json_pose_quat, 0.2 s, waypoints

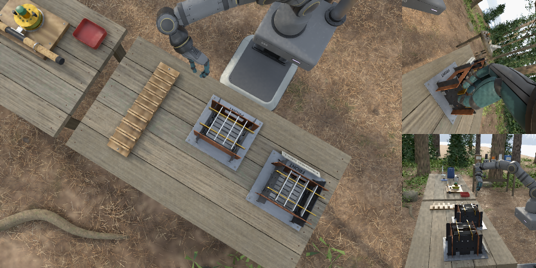R 488 -190 1020, 29 11 -95, -10 99 9, 16, tips 13 25 104, 17 54 105, 4 53 105. Base. Camera 791 -4 1919, -12 -7 -99, -51 86 0
{"arm": {"position": [0.488, -0.190, 1.020], "rotation": [0.147, -0.045, 0.987, 0.051], "gripper": 0.016, "thumb": [0.013, 0.025, 0.104], "index": [0.017, 0.054, 0.105], "middle": [0.004, 0.053, 0.105]}, "base": [0.000, 0.000, 0.000]}

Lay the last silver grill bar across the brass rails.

{"arm": {"position": [0.486, -0.193, 1.021], "rotation": [0.144, -0.045, 0.987, 0.054], "gripper": 0.017, "thumb": [0.013, 0.025, 0.105], "middle": [0.004, 0.054, 0.105]}, "base": [0.000, 0.001, 0.000]}
